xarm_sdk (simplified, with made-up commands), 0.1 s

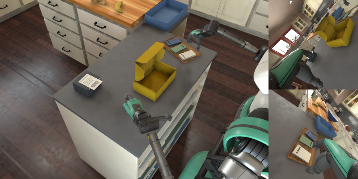R 522 -426 977, -3 -9 -100, 89 -45 1, 68, tips 15 5 125, 23 88 126, 6 88 125, -9 40 66, -22 39 60. L 512 238 1023, 41 -9 -91, -72 59 -38, 92, tips 15 7 124, 24 -100 125, 6 -100 125, -10 -40 66, -21 -40 60. Base. Camera 149 706 1871, 39 -52 -76, -80 -59 0
right.set_servo_cartesian([521.8, -426.3, 976.7, 179.2, 5.1, 63.3])
right.set_gripper_position(601)
right.move_thumb(14.9, 5.1, 124.9)
right.move_index(23.4, 88.2, 125.6)
right.move_middle(6.1, 87.9, 125.5)
right.move_ring(-9.5, 40.1, 66.0)
right.move_little(-21.6, 38.8, 59.9)
left.set_servo_cartesian([512.1, 237.6, 1023.0, -157.6, 10.2, -125.0])
left.set_gripper_position(816)
left.move_thumb(15.0, 7.1, 124.5)
left.move_index(23.6, -100.4, 125.4)
left.move_middle(6.3, -99.8, 125.1)
left.move_ring(-10.0, -40.1, 66.1)
left.move_little(-21.4, -39.6, 59.7)
base.move(0.0, 0.0, 0.0)

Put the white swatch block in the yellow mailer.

right.set_servo_cartesian([525.9, -427.8, 973.5, 179.5, 5.2, 63.3])
right.set_gripper_position(605)
right.move_thumb(15.0, 4.9, 124.9)
right.move_index(23.3, 88.7, 125.7)
right.move_middle(6.1, 88.0, 125.9)
right.move_little(-21.4, 38.8, 60.0)
left.set_servo_cartesian([516.2, 236.6, 1020.6, -157.8, 10.1, -125.1])
left.set_gripper_position(814)
left.move_thumb(15.1, 7.0, 124.5)
left.move_index(23.6, -100.3, 125.5)
left.move_middle(6.3, -100.0, 125.1)
left.move_ring(-10.0, -40.1, 66.2)
left.move_little(-21.2, -39.6, 59.8)
base.move(18.6, -6.0, 0.1)
